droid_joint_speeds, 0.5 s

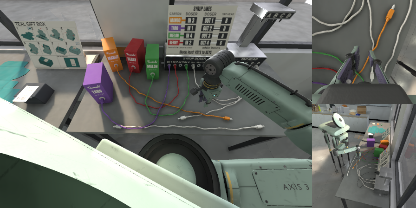R joints 73 99 -80 131 92 -96 113, 611 -80 84, 13 -17 -98, -82 -58 -1, 25. Torso joints 606. Base. Head 24 57. Camera 220 29 543, 50 22 -84, 41 -91 0

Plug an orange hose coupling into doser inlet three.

[0.38, -0.05, -0.10, -0.22, -0.11, -0.01, 0.02, 0.79, 0.000, 0.000, 0.000, 0.000, 0.00, 0.00]
